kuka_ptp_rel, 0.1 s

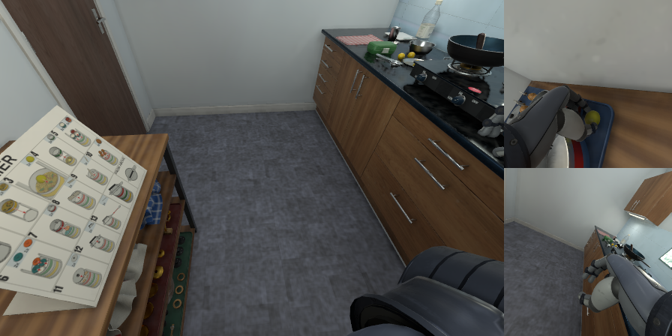R joints -42 48 113 129 86 -101 21, 208 -549 324, 35 -1 -94, 80 -52 30, 26, tips 15 26 124, 24 67 125, 6 67 125, -10 40 66, -21 39 59. L joints 81 64 -102 41 65 -76 100, 461 760 26, 0 0 -100, 41 -91 0, 11, tips 15 -29 125, 15 -67 126, 6 -44 68, -10 -40 61, -21 -40 55. Torso joints 625. Head -26 44. Camera 124 -36 550, 64 -32 -70, -44 -90 0

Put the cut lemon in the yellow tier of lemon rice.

L: PTP_REL {A1 2.13, A2 0.78, A3 -0.30, A4 1.28, A5 -0.67, A6 -1.56, A7 -0.41}
L: GRIP(0.0)
L: SET_middle({middle_x 0.0, middle_y -0.1, middle_z -1.0})
